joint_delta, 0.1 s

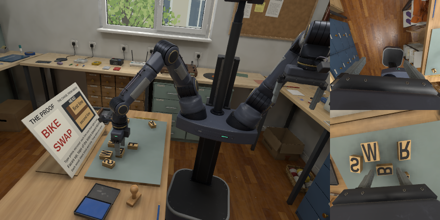R joints 0 45 -41 87 14 47 42, 480 -424 53, 0 0 -100, -99 -17 0, 64. L joints -16 15 0 69 -20 101 13, 443 219 414, 0 0 -100, 0 -100 0, 110. Torso joints 573. Base. Camera 1176 -52 667, -87 -21 -45, -28 96 8

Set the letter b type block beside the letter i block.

R505506503500503493500500 B500500500
